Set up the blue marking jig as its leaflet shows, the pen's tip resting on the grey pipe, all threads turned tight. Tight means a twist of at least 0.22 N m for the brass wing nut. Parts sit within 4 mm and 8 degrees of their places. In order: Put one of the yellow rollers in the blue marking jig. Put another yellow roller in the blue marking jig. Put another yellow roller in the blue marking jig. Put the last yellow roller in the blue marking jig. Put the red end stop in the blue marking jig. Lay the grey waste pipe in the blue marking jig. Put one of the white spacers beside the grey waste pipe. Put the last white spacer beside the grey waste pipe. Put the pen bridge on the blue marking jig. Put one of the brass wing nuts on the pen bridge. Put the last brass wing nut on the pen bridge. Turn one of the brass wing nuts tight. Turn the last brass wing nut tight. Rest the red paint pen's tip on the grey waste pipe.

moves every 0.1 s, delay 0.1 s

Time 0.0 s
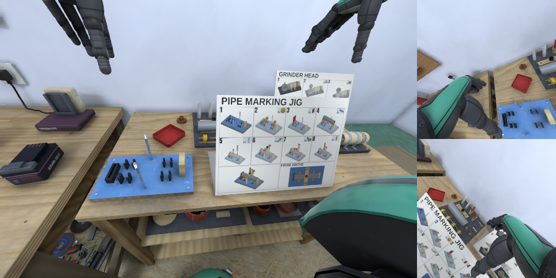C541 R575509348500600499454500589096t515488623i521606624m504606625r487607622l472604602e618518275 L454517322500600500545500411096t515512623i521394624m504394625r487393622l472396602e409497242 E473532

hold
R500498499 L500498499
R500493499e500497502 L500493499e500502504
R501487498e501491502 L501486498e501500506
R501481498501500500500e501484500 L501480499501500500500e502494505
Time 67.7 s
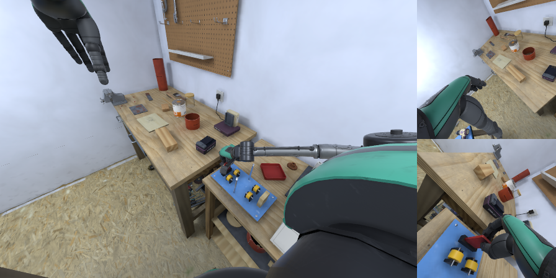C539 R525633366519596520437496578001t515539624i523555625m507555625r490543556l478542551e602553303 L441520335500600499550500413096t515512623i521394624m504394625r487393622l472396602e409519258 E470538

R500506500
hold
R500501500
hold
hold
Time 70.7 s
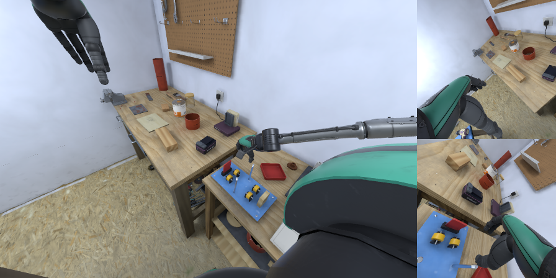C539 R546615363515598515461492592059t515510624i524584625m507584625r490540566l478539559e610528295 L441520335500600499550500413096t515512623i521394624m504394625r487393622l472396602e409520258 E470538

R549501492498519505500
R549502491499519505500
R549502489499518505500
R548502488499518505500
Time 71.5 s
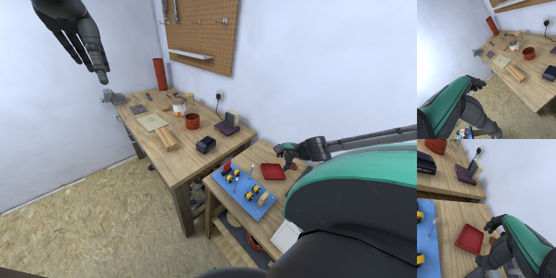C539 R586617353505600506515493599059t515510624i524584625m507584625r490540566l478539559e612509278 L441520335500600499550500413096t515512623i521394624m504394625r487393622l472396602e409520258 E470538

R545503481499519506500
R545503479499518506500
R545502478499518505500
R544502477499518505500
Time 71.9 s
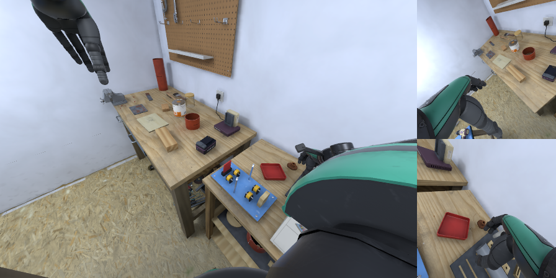C539 R607618344497600505544497590059t515510624i524584625m507584625r490540566l478539559e613505268 L441520335500600499550500413096t515512623i521394624m504394625r487393622l472396602e409520258 E470538

R543503476499518506500
R543507475499518506500
R543511475498518505500
R541521476498517505500
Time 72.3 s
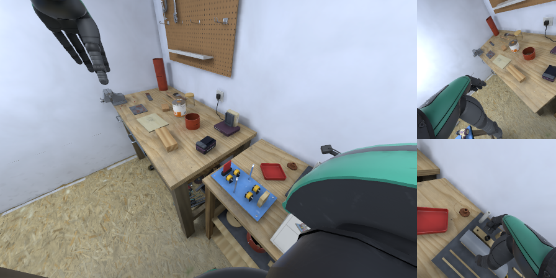C539 R622620335490599505563503577059t515510624i524584625m507584625r490540566l478539559e613504263 L441520335500600499550500413096t515512623i521394624m504394625r487393622l472396602e409520258 E470538

R536530479499515504500
R523534487500510503500
R510531494500505501500
R503519498
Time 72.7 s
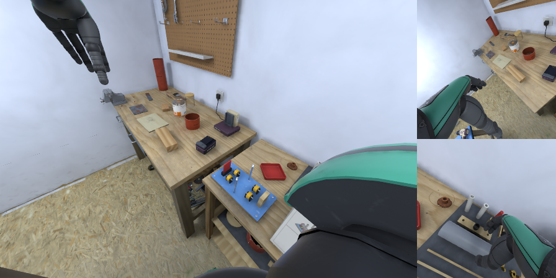C539 R635634328485599506576508564059t515510624i524584625m507584625r490540566l478539559e617514262 L441520335500600499550500413096t515512623i521394624m504394625r487393622l472396602e409520258 E470538

hold
R499500500
hold
R500501500
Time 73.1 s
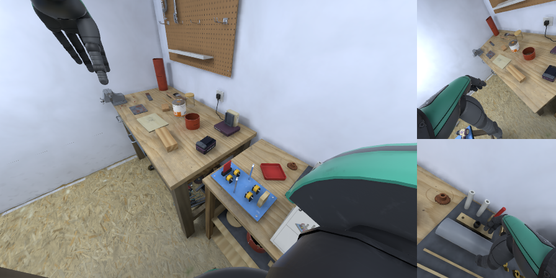C539 R635636328486599506576507564059t515510624i524584625m507584625r490540566l478539559e618516262 L441520335500600499550500413096t515512623i521394624m504394625r487393622l472396602e409520258 E470538

R500511500
R500521500
R500525500
R500522500
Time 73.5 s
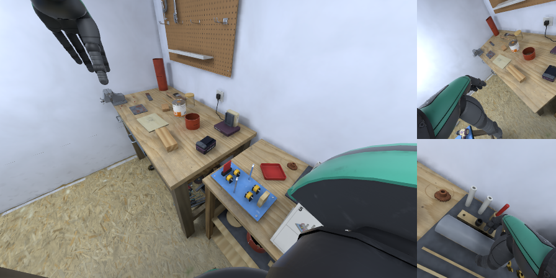C539 R635643328486599506576507564059t515510624i524584625m507584625r490540566l478539559e619522263 L441520335500600499550500413096t515512623i521394624m504394625r487393622l472396602e409520258 E470538

R499514500
hold
hold
Rt500504500i500497500m500498500
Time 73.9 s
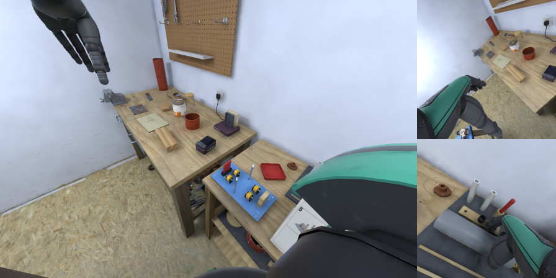C539 R635646328486599506576507564059t515510624i524584625m507584625r490540566l478539559e620525264 L441520335500600499550500413096t515512623i521394624m504394625r487393622l472396602e409520258 E470538

Rt500506500i500495500m500495500
Ri500495500
Rt500504500i500495500m500495500
Rt500504500i500495500m500495500
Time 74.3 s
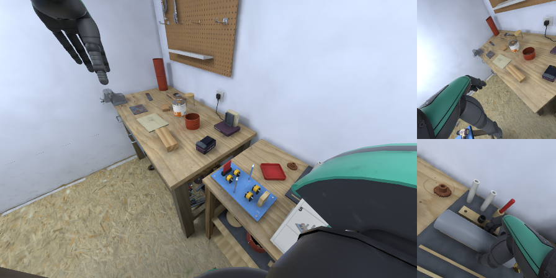C539 R635646328486599506576507564048t515515624i524578625m506579625r490540566l478539559e620525264 L441520335500600499550500413096t515512623i521394624m504394625r487393622l472396602e409520258 E470538

Ri500499500
Rt501507499i500497500m500498500
Rt502522496i499490499m499491498r500500498l501501498
Rt503535490i498482497m499484495r500500497
Rt503536488i498481495m499482494l501501497
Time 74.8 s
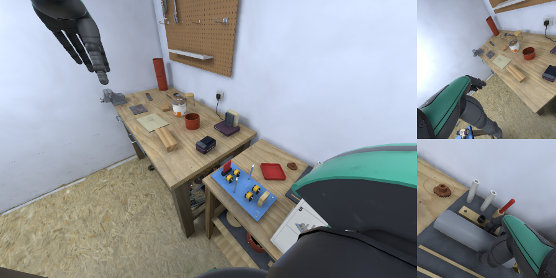C539 R635646328486599506576507564045t515518624i524577626m506578625r490540565l479539558e620525264 L441520335500600499550500413096t515512623i521394624m504394625r487393622l472396602e409520258 E470538

Rt504537488i498478495m500480494r500500497
Rr500500497l500500498
Rl500500498
Rt503538487r500500497l500500498
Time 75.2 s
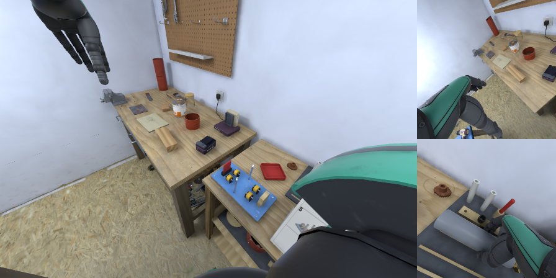C539 R635646328486599506576507564043t515518624i523576625m507577625r490540561l479540555e620525264 L441520335500600499550500413096t515512623i521394624m504394625r487393622l472396602e409520258 E470538

hold
R500497500r500501497l500501498
R500486500
R499471500
R494457501t504538487r500501498l500501498
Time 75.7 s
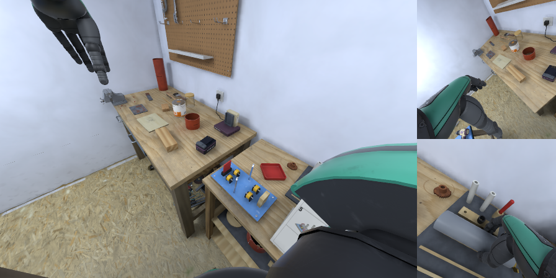C539 R635643328486599506576507564043t514518624i523576625m507577625r490541558l478541553e619521263 L441520335499600499550500413096t515512623i521394624m504394625r487393622l472396602e409519258 E470538

R488449504
R479450509
R470456513500500499500r499502499e484463504
R460468518e488475507
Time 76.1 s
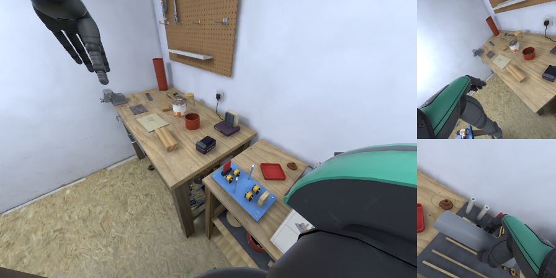C539 R630625330486599506576507564043t514518624i523576625m507577625r490542556l478542551e615507261 L441520335499600499550500413096t515512623i521394624m504394625r487393622l472396602e409520259 E470538

R453479520501500500500e493488509
R449489521501499500500
R448493519
R447495517501500499500
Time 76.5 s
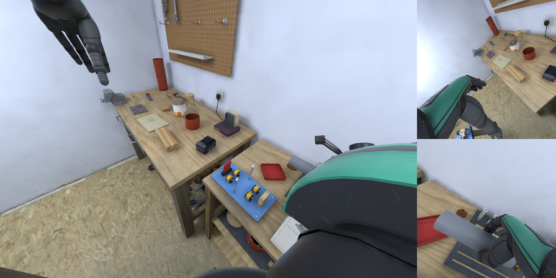C539 R609615338488599507576505564043t514518624i523576625m507577625r489543556l478542551e612502266 L441521335499600499550500413096t515512623i521394624m504394625r487393622l472396602e409520258 E470538

R445495514
R444495511
R444495508501500500500
R444495504501500499500
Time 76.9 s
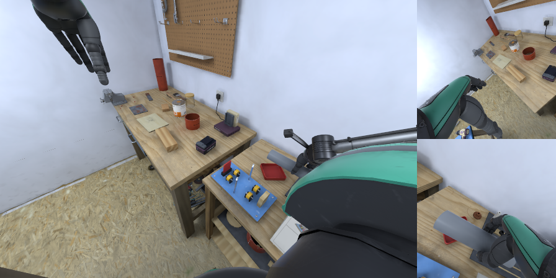C539 R586613344489599508577504564043t514518624i523576625m507577625r489543556l478542551e614510275 L441521335499600499550500413096t515512623i521394624m504394625r487393622l472396602e409520258 E470538

R443496501
R443497499
R444499497501500500500
R446506496501500499500
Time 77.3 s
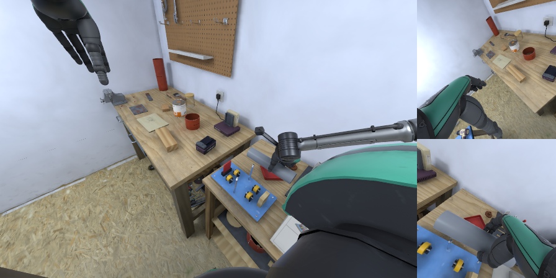C539 R563611344490599509577502564043t514518624i523576625m507577625r489543556l478542551e613524289 L441521335499600499550500413096t515512623i521394624m504394625r487393622l472396602e409520258 E470538

R450515496
R465523497
R483526498
R495518499
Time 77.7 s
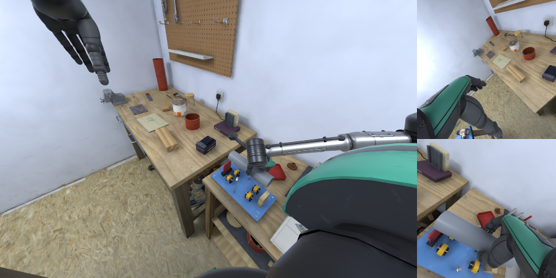C539 R546618342491599509577501564043t514518624i523576625m507577625r489543556l478542551e607542300 L441521335500600499550500413096t515512623i521394624m504394625r487393622l472396602e409520258 E470538

R499507499501500500500
hold
hold
R500502500501501501500
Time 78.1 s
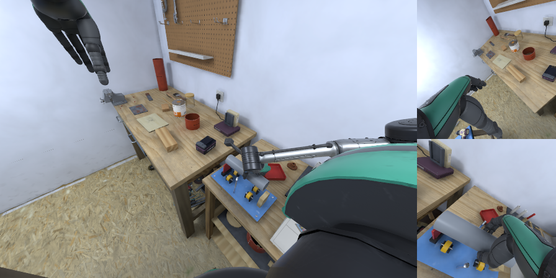C539 R545622342492599510577500564043t514518624i523576625m507577625r489543556l478542551e606543301 L441521335500600499550500413096t515512623i521394624m504394625r487393622l472396602e409520258 E470538

R500505499501501502500
R500506499501501502500
R501504499
R500504500
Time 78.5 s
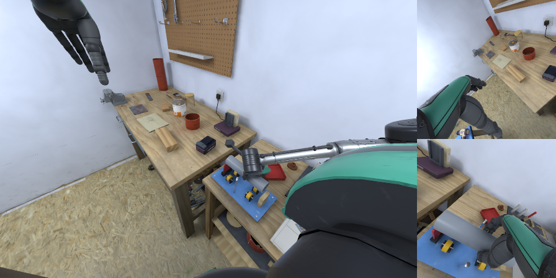C539 R545624342490599511577501563043t514518624i523576625m507577625r489543556l478542551e606544301 L441521335500600499550500413096t515512623i521394624m504394625r487393622l472396602e409520258 E470538

R500505500
hold
hold
hold
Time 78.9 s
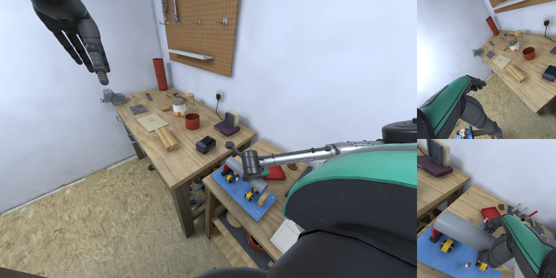C539 R545625342490599511578501563043t514518624i523576625m507577625r489543556l478542551e606545301 L441521335500600499550500413096t515512623i521394624m504394625r487393622l472396602e409520258 E470538

R500509500
R500520500
R500525499
R500523500
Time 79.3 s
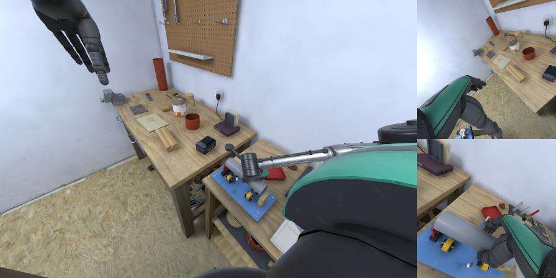C539 R545631342490599511578501563043t514518624i523576625m507577625r489543556l478542551e604548302 L441521335500600499550500413096t515512623i521394624m504394625r487393622l472396602e409520258 E470538

R500516500
R500509499t503529492i499484497m499485496
R500503500t501510498i500495499m500495499
Rt500499500i500501500m500501500
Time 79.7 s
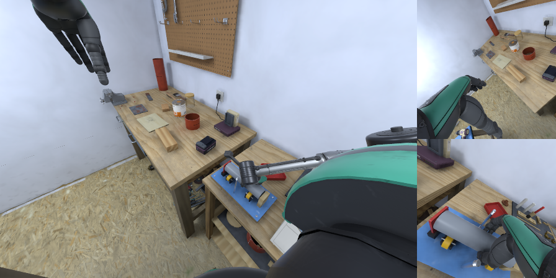C539 R545637342490599511578501563044t514518624i524576625m507577625r489543556l478542551e604551302 L441521335500600499550500413096t515512623i521394624m504394625r487393622l472396602e409520258 E470538

R500500499t500499500m500501500
Rt500499500i499502500m500502500
R500500499500500499500t500499500i500502500m500502500
Rt500494500i500505500m500505500r500499501l500499501
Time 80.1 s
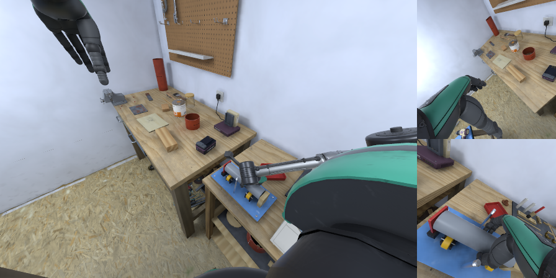C539 R545637342490599511578501563049t514516624i523579625m507579625r489543556l478542551e603551302 L441521335500600499550500413096t515512623i521394624m504394625r487393622l472396602e409520258 E470538

Rt500494500i500505500m500505500
Rt501496500i500503500m500502500r500498506l501498505
Rt501500500i500499500m500499500r500499504l501499503
Rr500499507l501499506
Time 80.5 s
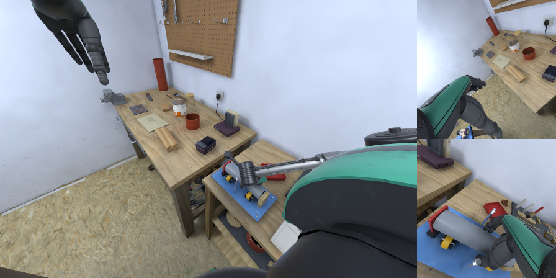C539 R545637342490599511578500563058t515510624i523584625m507584625r490541559l478540554e603551302 L441521335500600499550500413096t515512623i521394624m504394625r487393622l472396602e409520258 E470538

Rt500501500
Rr500499504l501499504
Rr500500502l500500502
Rr500500501
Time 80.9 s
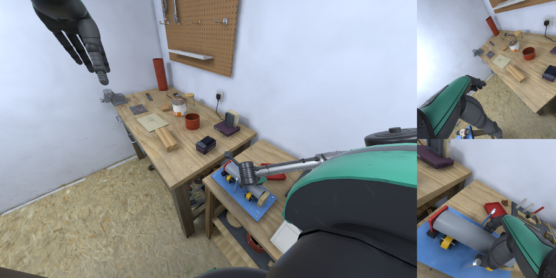C539 R545637342490599511578500563056t515511624i523582625m507582625r490540565l479539559e603551302 L441521335500600499550500413096t515512623i521394624m504394625r487393622l472396602e409520258 E470538

R500497500
R500486500
R500472500t500503500i500497500m499497500
R504462501500499500500t500508500i500492500m499492500
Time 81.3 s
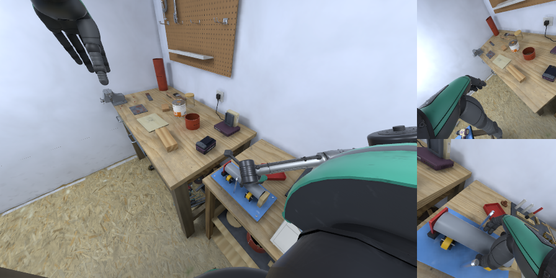C539 R545631342490599511578500563055t515512624i523581625m507582625r490541566l478539560e605548302 L441521335500600499550500413096t515512623i521394624m504394625r487393622l472396602e409520258 E470538

R511460503499498499500t500512500i500488500m500488500
R527470507499496498500t500511500i500489500m500489500
R543483511499493498500t500508499i500496499m500496499l501500499
R553493513498491498500t500499500i500498500m500498500l501500500e515450468
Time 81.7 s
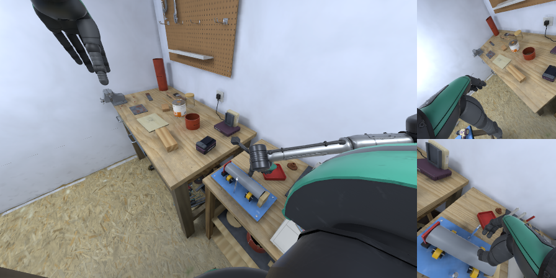C539 R555619345492599510574499568030t515524624i523569625m506569625r490541566l478539560e611532295 L441521335500600499550500413096t515512623i521394624m504394625r487393622l472396602e409520258 E470538

R555498513498491498500t500499500e510458469
R554500513499492498500t501512497i499492499m500493498r500500499l500500499
R554501513499492498500t500501500i500499500m500499500r500500501l500499500
R554500514499491498500t500507499i500497499m500496499r500499500l500500499
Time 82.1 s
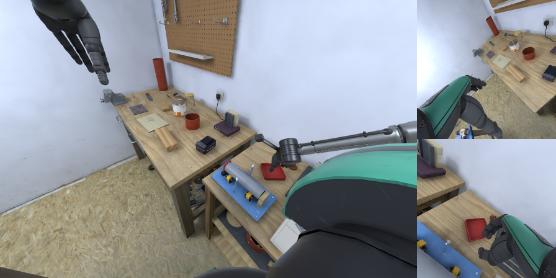C539 R575619350493600507566499575021t516529623i523565625m506566624r490541565l479539559e613519286 L441521335500600499550500413096t515512623i521394624m504394625r487393622l472396602e409520258 E470538

R554500514499491498500t499495501i501504500m500503501r500500501l500500501
R554500513499491498500
R553500513498492498500t500496501i500503501
R553501513498492498500
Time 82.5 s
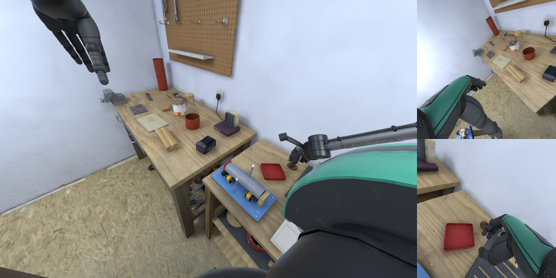C539 R598619355495600504555499583027t515526624i524568625m506568625r490540566l478539560e612511280 L441521335500600499550500413096t515512623i521394624m504394625r487393622l472396602e409520258 E470538

R553501514499491498500
R554500514499491498500
R553500513499492498500
R552502513499492498500
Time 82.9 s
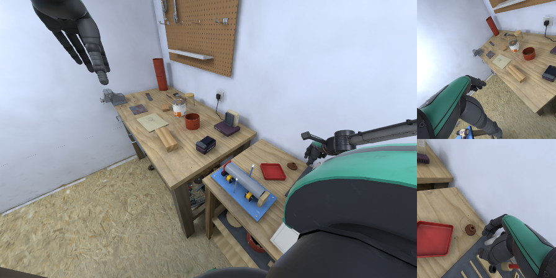C539 R620620361497600501544501590028t515525624i523569626m506568625r490540566l478539560e611508282 L441521335500600499550500413096t515512623i521394624m504394625r487393622l472396602e409520258 E470538

R550504513499492498500
R538510511500494498500
R524514507500496498500
R511512503
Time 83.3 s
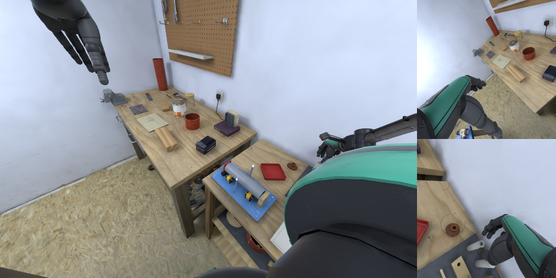C539 R639624366500600499535501594028t515525624i523569626m506568625r490540566l478539560e607513293 L441521335500600499550500413096t515512623i521394624m504394625r487393622l472396602e409520258 E470538

hold
hold
hold
hold
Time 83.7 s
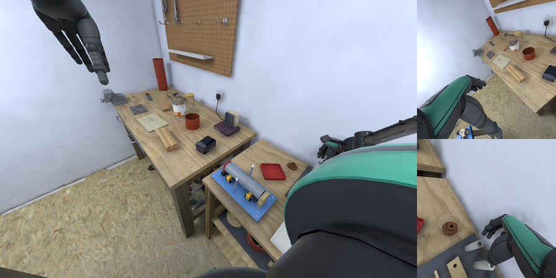C539 R640625366500600499534500594028t515525624i523569626m506568625r490540566l478539560e608515293 L441521335500600499550500413096t515512623i521394624m504394625r487393622l472396602e409520259 E470538

hold
hold
R499500501
R499500501
hold
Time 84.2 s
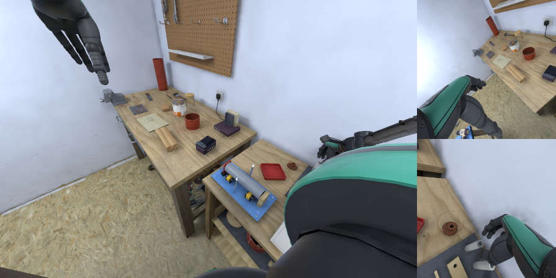C539 R640626366500600499534501594028t515525624i523569626m506568625r490540566l478539560e608515293 L441521335500600499550500413096t515512623i521394624m504394625r487393622l472396602e409520258 E470538

hold
R500508499
R501516499
R501518499500500501500
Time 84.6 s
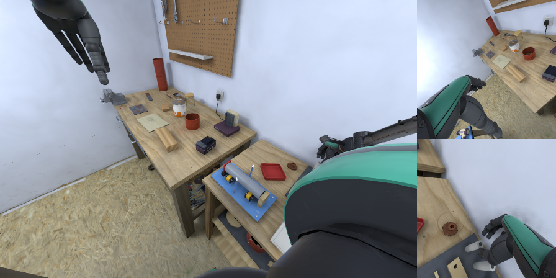C539 R640627366500600499535500594028t515525624i523569626m506568625r490540566l478539560e608516293 L441521335500600499550500413096t515512623i521394624m504394625r487393622l472396602e409520258 E470538

R501514500
R500508500
hold
hold
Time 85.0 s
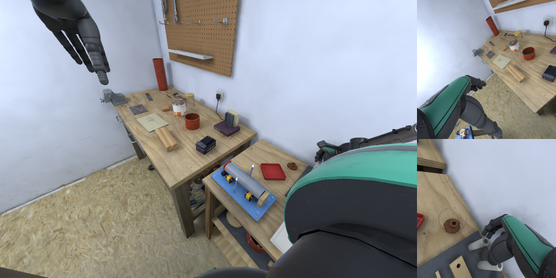C539 R640633366499600499534501594028t515525624i523569626m506568625r490540566l478539560e610521293 L441521335500600499550500413096t515512623i521394624m504394625r487393622l472396602e409520258 E470538

Rt500503500i500497500m500498500
R500500500t500506500i500494500m500496500
Rm500496500
Rt500505500i500494500m500496500
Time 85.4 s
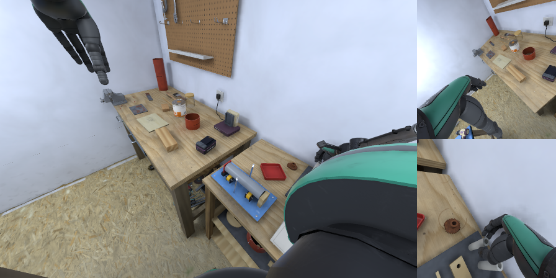C539 R640633366499600499535501594021t515529624i523565626m506566625r490540566l478539560e610521293 L441521335500600499550500413096t515512623i521394624m504394625r487393622l472396602e409520258 E470538

Rt500504500i500494500m500496500
Rt500504500i500494500m500496500
Rt500499500i500499499m500496500
Ri500500499m500495500
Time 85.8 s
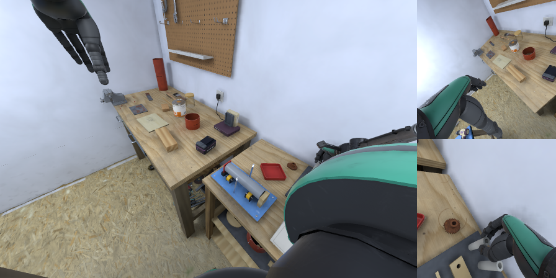C539 R640633366499600499534501594014t515532625i524560626m506562625r490540566l478539560e610521293 L441521335500600499550500413096t515512623i521394624m504394625r487393622l472396602e409520258 E470538

Rt500506498i500496499m500499499
Rt501514496i499492498m500498498r500500497l501500498
Ri499493499
Rt501513496i499493498m500496498r500500497l501500497
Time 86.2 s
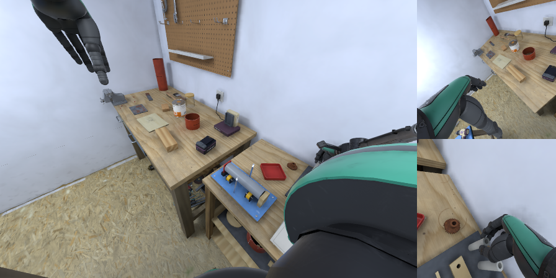C539 R640633366499600499534501594012t515532624i524559626m506561625r490541566l479539559e610521293 L441521335500600499550500413096t515512623i521394624m504394625r487393622l472396602e409520258 E470538

Rm500495498r500500497l501500497
Rt502513496i498492497
Rm499494498r500500497l500500498
Ri498492497r500500497l500500498
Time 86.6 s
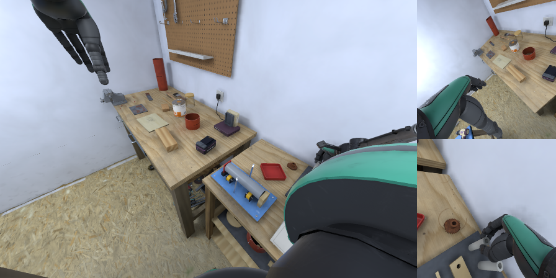C539 R640633366499600499534501594011t515533624i524558626m507561625r490540562l479539556e610521293 L441521335500600499550500413096t515512623i521394624m504394625r487393622l472396602e409520258 E470538

Rt502514496l500500498
R500499499r500501497l500501498
Rl500501498
Rt503515496i498491497r500501498
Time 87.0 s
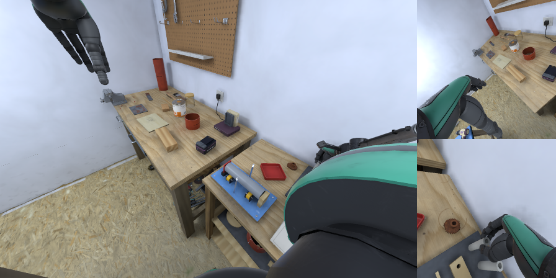C539 R640633366499600499534501594011t515533624i524558626m506560625r490541558l479540553e610521293 L441521335500600499550500413096t515512623i521394624m504394625r487393622l472396602e409520258 E470538

Rt503515495r500501498l500501499
Rm500494497l500501499
Rt502516495r500501499l500501499
R500493499i498490496r500502499
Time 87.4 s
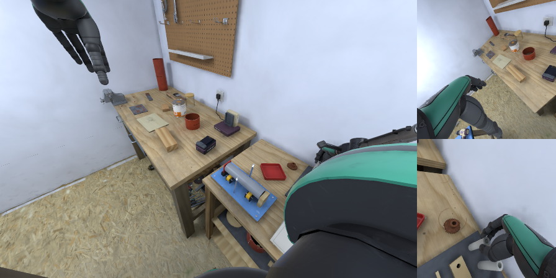C539 R640633366499600499534501594011t515533624i524558626m506560625r490542556l478541551e610521293 L441521335500600499550500413096t515512623i521394624m504394625r487393622l472396602e409520258 E470538

R500482499
R492472499500497500500i498489496
R479468498500493500500t503517494
R465470496500488500500
